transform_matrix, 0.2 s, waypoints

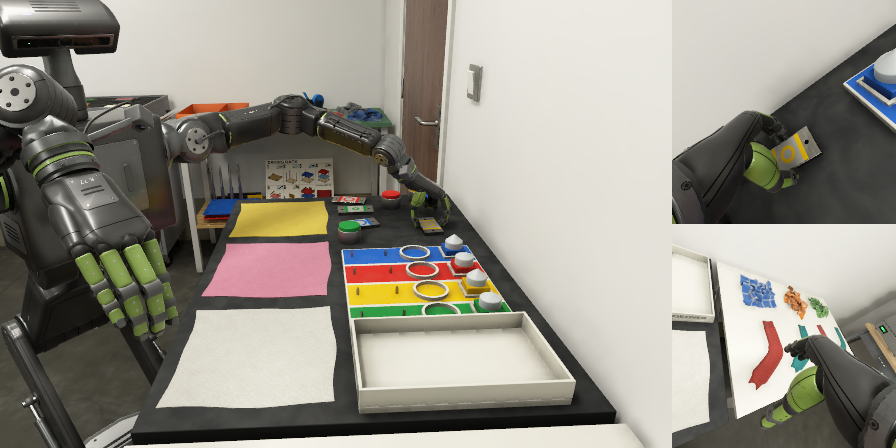R 528 -172 230, 0 0 -100, 100 0 0, 96, tips 15 -12 123, 21 106 124, 4 106 125, -13 107 122, -28 104 102. L 424 664 15, 1 2 -100, -71 -71 -2, 45, tips 15 -17 124, 24 -77 125, 6 -77 125, -10 -40 60, -21 -40 55. Base. Camera 978 -369 494, -60 70 -38, 77 64 -2
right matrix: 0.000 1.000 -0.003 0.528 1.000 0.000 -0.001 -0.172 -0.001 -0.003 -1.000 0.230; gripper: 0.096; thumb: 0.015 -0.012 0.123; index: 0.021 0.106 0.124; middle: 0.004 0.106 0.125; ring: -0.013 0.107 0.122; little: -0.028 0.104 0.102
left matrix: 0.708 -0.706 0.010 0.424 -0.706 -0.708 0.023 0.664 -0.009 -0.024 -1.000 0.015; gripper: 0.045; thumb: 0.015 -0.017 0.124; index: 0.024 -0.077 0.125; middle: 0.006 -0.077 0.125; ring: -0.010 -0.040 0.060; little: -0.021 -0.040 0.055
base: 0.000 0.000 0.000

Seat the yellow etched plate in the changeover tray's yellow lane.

right matrix: 0.000 1.000 -0.001 0.527 1.000 0.000 0.000 -0.172 0.000 -0.001 -1.000 0.230
left matrix: 0.709 -0.705 0.011 0.424 -0.705 -0.709 0.025 0.665 -0.010 -0.026 -1.000 0.021; gripper: 0.030; thumb: 0.016 -0.037 0.120; index: 0.023 -0.066 0.123; middle: 0.006 -0.066 0.122; ring: -0.010 -0.040 0.058; little: -0.021 -0.040 0.053
